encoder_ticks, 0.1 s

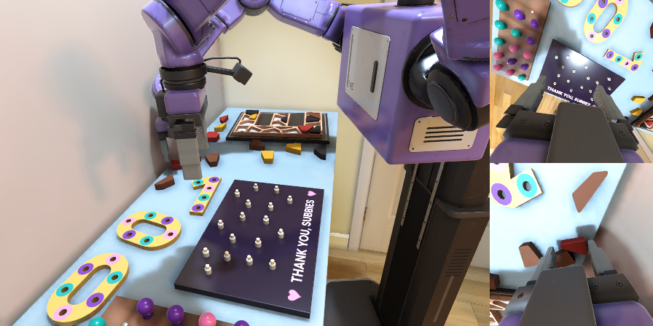R joints 119 7 15 77 -10 -53 -67, 586 -205 47, 0 0 -100, 99 15 0, 64. L joints 152 24 30 110 -19 -71 60, 461 167 233, 0 0 -100, 0 -100 0, 94. Torso joints 742. Base. Camera 369 630 473, 2 -87 -49, -100 1 -6
3398,2130,2221,2920,1939,1444,1289,64,3781,2321,2389,3302,1834,1235,2736,94,742,0,0,2048

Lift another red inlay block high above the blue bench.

3396,2131,2221,2920,1937,1449,1288,64,3780,2321,2389,3301,1835,1235,2736,94,742,0,0,2048
